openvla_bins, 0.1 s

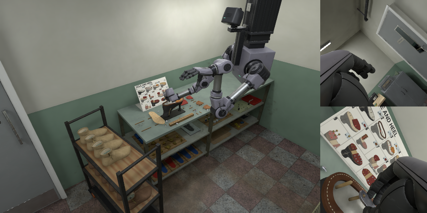R 88 -66 2006, 32 59 74, -51 -56 66, 11, tips 15 33 124, 22 60 126, 5 58 125, -12 43 56, -28 40 51. L 168 -136 1129, -59 78 21, 79 49 38, 96, tips 15 12 123, 26 -105 124, 5 -106 125, -16 -106 122, -40 -102 103. Base. Camera 1232, -3 -84 -54

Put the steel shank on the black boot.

128 129 128 128 128 128 2 128 128 128 128 128 128 128 128 128 128 128 128 128 128 128 128 128 128 128 128 128 255 128 128 128 128 128 128 128 128 128 128 128 128 128 128 128 128 128 128
